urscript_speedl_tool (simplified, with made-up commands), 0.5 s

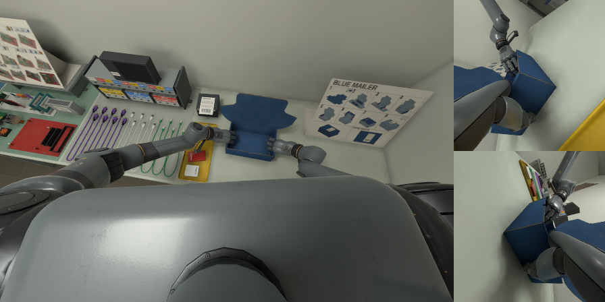R 257 746 322, 2 83 56, -97 -11 20, 5, tips 18 49 122, 26 70 124, 6 72 124, -15 73 122. L 1 749 366, 22 88 41, -97 15 19, 5, tips 18 -47 122, 25 -68 124, 6 -70 124, -15 -71 121. Base. Head -3 69. Camera 1568, 0 93 37, 100 0 0

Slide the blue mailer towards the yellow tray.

right: speedl(in_tool([-0.005, 0.001, -0.007, 0.00, 0.00, 0.00]), a=5)
right: rq_move(240)
right: set_thumb([-0.002, -0.027, 0.011])
right: set_index([0.000, 0.012, 0.002])
right: set_middle([0.000, 0.010, 0.003])
right: set_ring([0.000, 0.010, 0.002])
left: speedl(in_tool([-0.004, -0.001, -0.005, 0.00, 0.00, 0.00]), a=5)
left: rq_move(239)
left: set_thumb([-0.002, 0.027, 0.011])
left: set_index([0.002, -0.012, 0.002])
left: set_middle([0.000, -0.009, 0.004])
left: set_ring([0.000, -0.009, 0.002])
set_base([0.000, 0.000, 0.000])
set_head([0.00, 0.00])
